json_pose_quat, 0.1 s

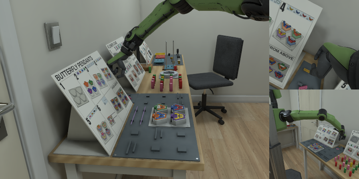R 424 -675 107, 7 17 -98, 90 -44 -1, 7, tips 17 31 106, 18 63 108, 7 43 74, -10 41 66. Base. Camera 658 392 421, -28 -90 -32, -95 31 -6
{"arm": {"position": [0.424, -0.675, 0.107], "rotation": [0.054, -0.844, -0.528, -0.075], "gripper": 0.007, "thumb": [0.017, 0.031, 0.106], "index": [0.018, 0.063, 0.108], "middle": [0.007, 0.043, 0.074], "ring": [-0.010, 0.041, 0.066]}, "base": [0.000, 0.000, 0.000]}

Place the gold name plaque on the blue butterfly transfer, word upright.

{"arm": {"position": [0.425, -0.676, 0.083], "rotation": [0.058, -0.842, -0.530, -0.079], "thumb": [0.018, 0.031, 0.107], "index": [0.018, 0.062, 0.107]}}
